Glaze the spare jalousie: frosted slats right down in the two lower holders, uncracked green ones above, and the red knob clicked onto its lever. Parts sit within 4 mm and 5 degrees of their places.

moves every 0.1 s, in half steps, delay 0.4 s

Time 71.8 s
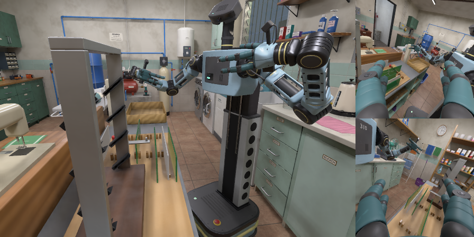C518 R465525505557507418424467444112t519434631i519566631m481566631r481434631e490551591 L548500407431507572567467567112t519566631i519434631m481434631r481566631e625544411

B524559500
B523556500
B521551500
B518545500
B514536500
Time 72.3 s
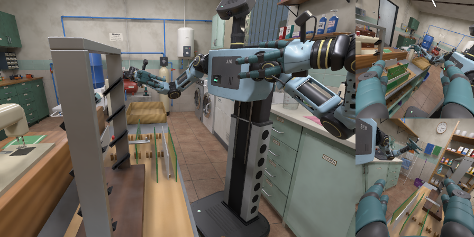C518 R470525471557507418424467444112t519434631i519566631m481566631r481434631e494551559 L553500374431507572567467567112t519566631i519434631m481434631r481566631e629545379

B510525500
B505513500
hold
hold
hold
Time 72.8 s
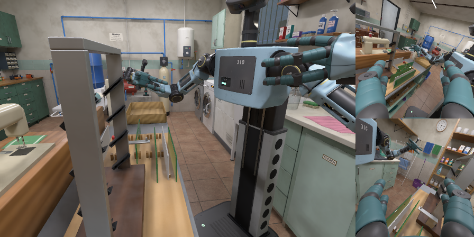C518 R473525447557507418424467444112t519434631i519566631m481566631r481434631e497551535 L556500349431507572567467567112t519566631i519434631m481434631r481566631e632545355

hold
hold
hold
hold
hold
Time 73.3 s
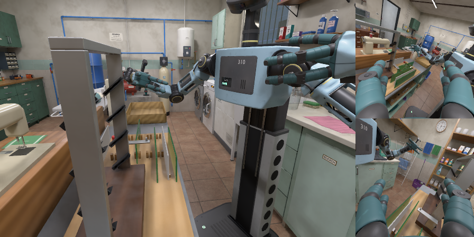C518 R473525447557507418424467444112t519434631i519566631m481566631r481434631e497551534 L556500350431507572567467567112t519566631i519434631m481434631r481566631e632545354

hold
Le482514498
Le464528497
Le448536496
Le444534499
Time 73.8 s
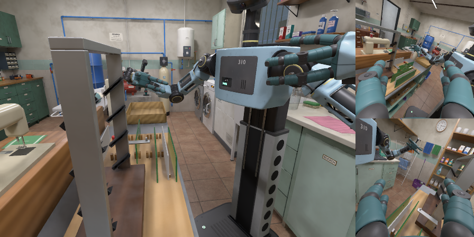C518 R473525447557507418424467444112t519434631i519566631m481566631r481434631e497551534 L556500349431507572567467567112t519566631i519434631m481434631r481566631e632545354

hold
Le476512498
hold
hold
hold
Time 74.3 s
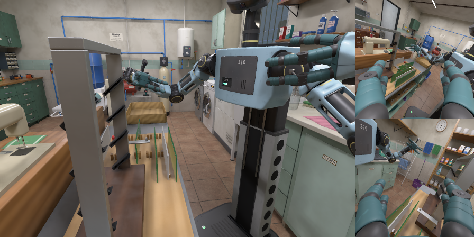C518 R473525447557507418424467444112t519434631i519566631m481566631r481434631e497551534 L556500349431507572567467567112t519566631i519434631m481434631r481566631e623551354

R494500499504504500500t500503500i500497500m500497500r500503500 L493506513494502499500t500497500i500504500m500504500r500496500
R484500495510508499500t500512500i500488500m500488500r500512500 L482516526488506499500t500488500i500512500m500512500r500488500
R469502489520512500500 L466528545478510498500t500488500i500512500m500512500r500488500
R456506484526518500500t500511500i500489500m500489500r500511500 L453538560470514497500t500489500i500511500m500511500r500489500
R446510481532522501500t500511499i500490499m500490499r500510499 L444548573463516495500t500489500i500511500m500511500r500489500
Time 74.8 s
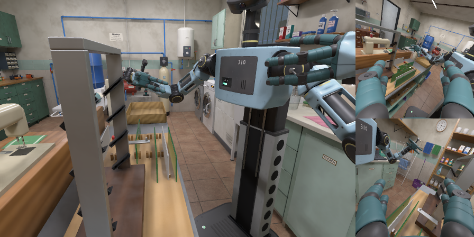C518 R473525446557507418424467444112t519435631i519565631m481565631r481435631e497551534 L555500349431508572567467567112t519565631i519435631m481435631r481566631e622552354

R438516479534524501500t500511500i500489500m500489500r500511500 L441552579459516493500t500489500i500511500m500511500r500489500e497486486
R432522480536524501500t500511500i500489500m500489500r500511500 L439552584457516494500t500489500i500511500m500511500r500489500e496478480
R426530480538524503500t500512500i500488500m500488500r500512500 L439552586457516494500t500489500i500511500m500511500r500489500e494468472
R420540481539524505500t500512500i500489500m500489500r500511500 L437552586459518495500t500489500i500511500m500511500r500489500e487460465
R418548481539524505500t500512500i500489500m500489500r500511500 L435552586459518495500t500488500i500511500m500511500r500489500
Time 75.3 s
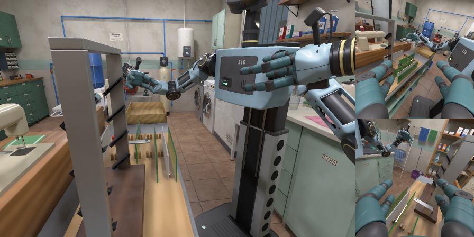C518 R462527442546524415417479449080t519453631i519549631m481549631r481451631e491545533 L545510363440527575573481566079t519547631i519451631m481451631r481549631e620551352

R418556483539524505500t500512500i500488500m500488500r500512500 L435552586457518496500t500488500i500512500m500512500r500488500
R420560483541524505500t500512500i500488500m500488500r500512500 L437554586457516496500t500488500i500512500m500512500r500488500
R422564483541522505500t500512500i500488500m500488500r500512500 L439554584457516496500t500487500i500512500m500512500r500488500e420456461
R426566482541522505500t500505500i500487500m500487500r500513500 L439554584459516495500t500489500i500513500m500513500r500487500e388486478
R430572484539524507500t500505500i500494500m500494500r500506500 L439554582459516495500t500494500i500511500m500511500r500489500
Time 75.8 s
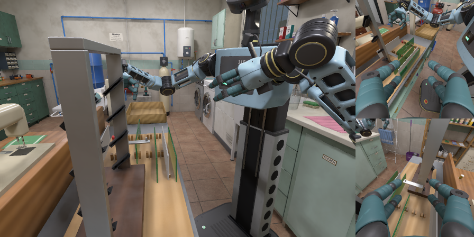C518 R444537438531550419409491460047t519471631i519533631m481533631r481467631e483537526 L530522382452553570582498558047t519530631i519467632m481467632r481533632e616541344

R434580484539524507500t500503500i500494500m500494500r500506500 L439554582457518496500t500496500i500506500m500506500r500494500
R445588487535520505500t500508498i500491497m500491497r500509497 L441554581457518496500t500496499i500504499m500504499r500496499
R459590487528516504500t500501499i500498499m500498499r500502499 L441556581457518496500t500499500
R475578494518512504500t500499500i500499500m500499500r500501500 L443560581457516496500
R490556497t500498501 L445564579457516496500t500501500i500501500m500501500r500499500
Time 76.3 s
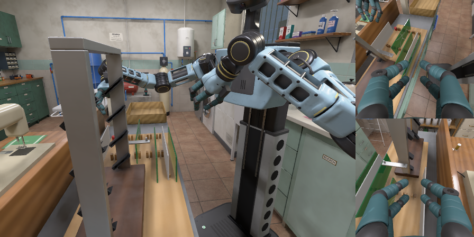C518 R426553434517573434403499474022t519482631i519519632m481519632r481481632e478532514 L516536400464575555589511545018t519516631i519483632m481483632r481517632e592537340

R498532500504502502500t500499501 L447572579457516496500
L448580575460516497500
L453588564464514497500
L464592549472512498500e449512559
L479578532482508500500e473518540
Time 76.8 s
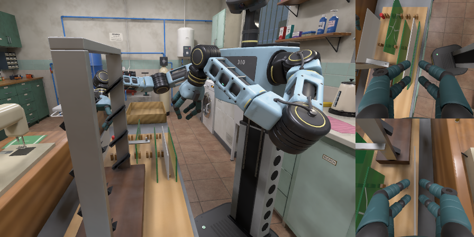C518 R420569433511582443402500482017t519483631i519516631m481516631r481484631e477532507 L503551418474591531595518527014t519515631i519485631m481485631r481515631e563536350

L491558517490504501500e492520523
L498532504e501512508
L502514500
hold
L502500500
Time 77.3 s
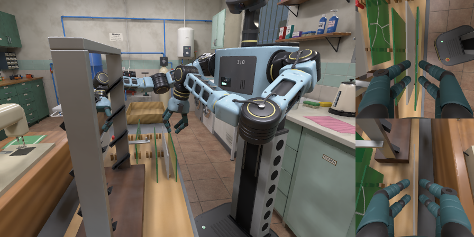C518 R420570433511582444402500482017t519483631i519517631m481517631r481484631e477532507 L495569428478596514597520514014t519515631i519485631m481485631r481515631e552538362

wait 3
R506496499 L504498500
R508496499
L504498500
R504498500
hold
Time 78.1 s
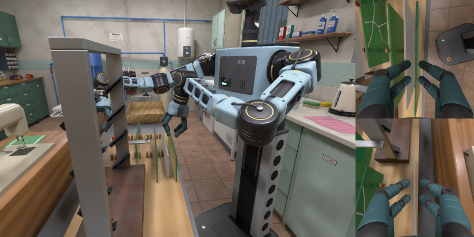C518 R420569433511582444402500482017t519483631i519517631m481517631r481484631e477532507 L495571428477596514597521514014t519515631i519485631m481485631r481515631e552538362

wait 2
R504510498 L504508496
R504522496500502502500 L503518494502502500500
R503540494 L503526492
R502552496 L503530494
R502560498 L506532497
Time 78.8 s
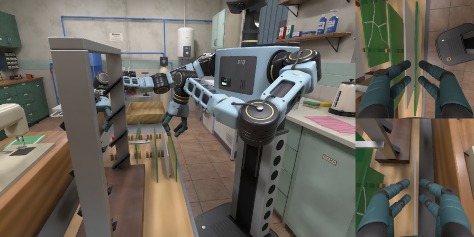C518 R420569433511582444402500482017t519483631i519517631m481517631r481484631e477533507 L495571428477596514597521514014t519515631i519485631m481485631r481515631e552539362

R502560500 L508530499
R504550502 L512530501
R504536500 L514528501
R504520500 L516526503
L516522503
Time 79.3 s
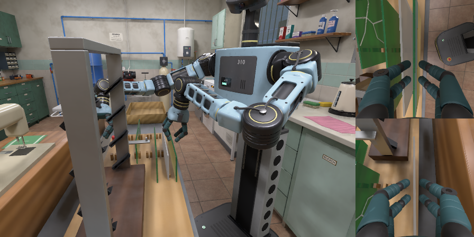C518 R420580432510582443402500482017t519483631i519517631m481517631r481484631e479536505 L496577427478596515597520514014t519515631i519485631m481485631r481515631e555541361

hold
hold
L504500500
hold
hold
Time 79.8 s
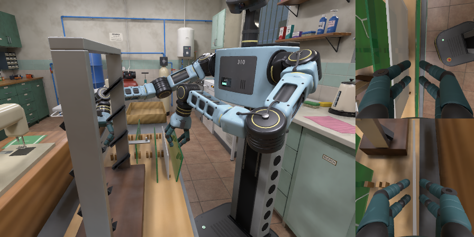C518 R420587432510582444402500482017t519483631i519517631m481517631r481484631e480538504 L498583428477596515597521514015t519515631i519485631m481485631r481515631e557543360

L502502500i500505500m500505500r500495500
hold
Li500505500m500505500r500495500
Li500505500m500505500r500501500
Li500505500m500505500
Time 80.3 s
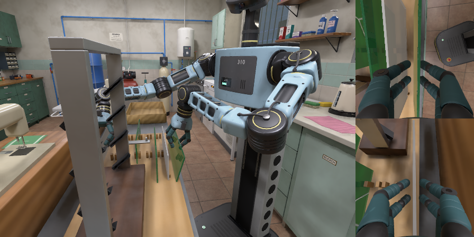C518 R420587432510582444402500482017t519483631i519517631m481517631r481484631e480538504 L499584428477596515597521514015t519515631i519485631m481485631r481515631e557543360

Li500505500m500505500
Lt500499499i500501499m500501499r500497499
L502496500t500486494i500519489m500519489r500477489
L502484500t500474485i500534473m500534473r500460473
L502464498t500468479i500541460m500542459r500454459
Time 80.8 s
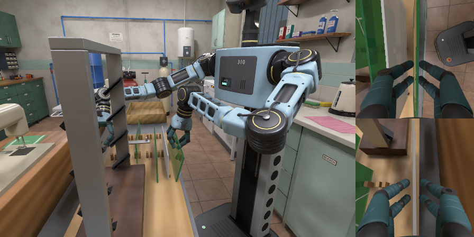C518 R420587432510582444402500482017t519483631i519517631m481517631r481484631e480538504 L499584428477596515597521514007t519515631i519492631m481492631r481514631e557543360

L504440498t500471480r500456460
L507418491498498502500t500472481r500457461e486476495
L514402479498496504500
L519392462497494506500
L526390448495492510500
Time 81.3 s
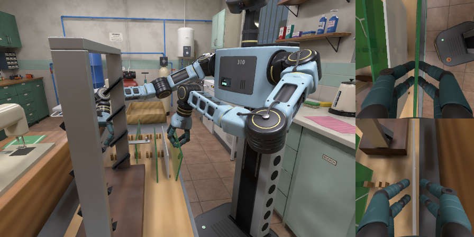C518 R420587432510582444402500482017t519483631i519517631m481517631r481484631e480538504 L498581427478596515597520514000t519510629i519496629m481495630r481509630e556541360

L529392437493492513500e518436450
L532396429493490513500e529430443
L534400425493488513500e541418438
L536404423493488513500e549426444
L535406419493488515500e562426447
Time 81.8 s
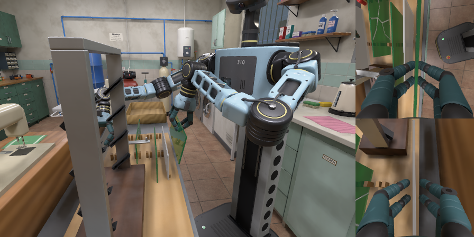C518 R420587432510582444402500482017t519483631i519517631m481517631r481484631e480538504 L502556419471595511595527518000t519510628i519496629m481495630r481509630e557532353

L535410417493486515500e572432450
L535410415491486517500e577438457
L533412413491484517500
L531414411491484517500
L530418407492484519500
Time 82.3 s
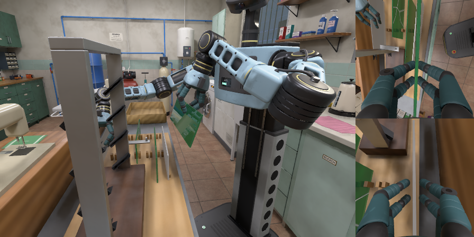C518 R420587432510582444402500482017t519483631i519517631m481517631r481484631e480538504 L508537403461592504590537524000t519510628i519496629m481496630r481509630e569515340

L530420405490484519500
L532424403490482521500
L532426401490482521500
L533428399490480521500
L533430399490480521500
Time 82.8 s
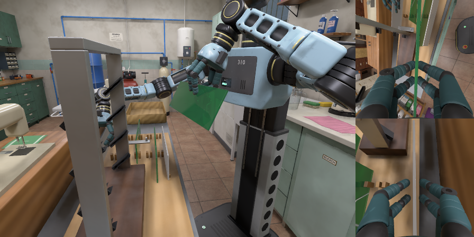C518 R420587432510582444402500482017t519483631i519517631m481517631r481484631e480538504 L515518382449586494581550531000t519510628i519496629m481496630r481509630e587507334

L536432401490482521500t500472483m500541459r500457460
L538436400488482521500
L538440404490482521500
L535446413490484521500
L528458433491488517500
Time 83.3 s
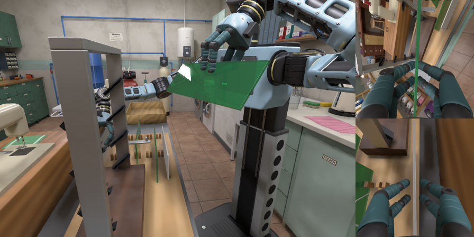C518 R420587432510582444402500482017t519483631i519517631m481517631r481484631e480538504 L521502359438576481567564538000t519510628i519496629m481496630r481509630e607505333

L520470454493492511500
L512482479
L505490494498496502500
hold
hold
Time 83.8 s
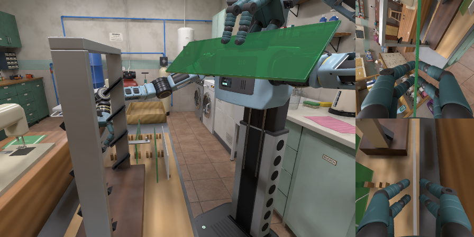C518 R420587432510582444402500482017t519483631i519517631m481517631r481484631e480538504 L528490339431565469552575540000t519510629i519496629m481496630r481509630e622503337

hold
hold
hold
hold
L501498506
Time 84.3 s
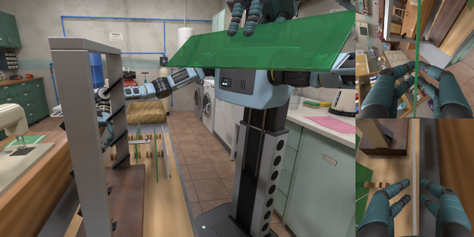C518 R420587432510582444402500482017t519483631i519517631m481517631r481484631e480538504 L528489337431564466551576540000t519510629i519496629m481496630r481509630e622503337

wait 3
Rt500505500i500495500m500495500r500505500
R502500502
Rt500506500i500495500m500495500r500505500
Rt500506500i500495500m500495500r500505500
Rt500506500i500495500m500495500r500505500
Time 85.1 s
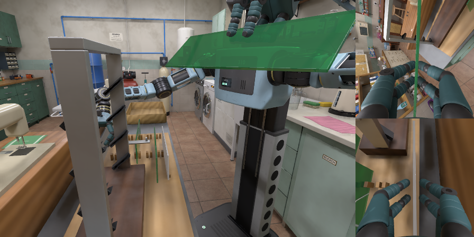C518 R420587432510582444402500482016t519484631i519516631m481516631r481484631e480538504 L528489337431564466551576540000t519510629i519496629m481496630r481509630e622503337

Rt500506500i500495500m500495500r500505500
Rt500501500i500500499m500499500r500505500
R502496504t500508496i500488495m500488495r500511495
R502482504t500521487i500469480m500469480r500529481 L502496504
R502462504t500531477i500456462m500456461r500542462 Lt500473484i500539462m500541458
